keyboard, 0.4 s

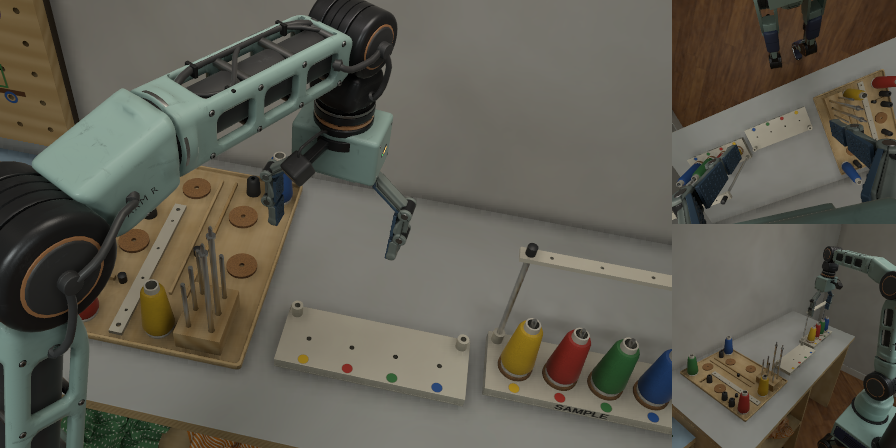R 36 633 592, 0 100 0, -95 0 33, 138. Base. Camera 1028, 4 72 69, 100 -6 0

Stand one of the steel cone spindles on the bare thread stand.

B 44 26 7.3
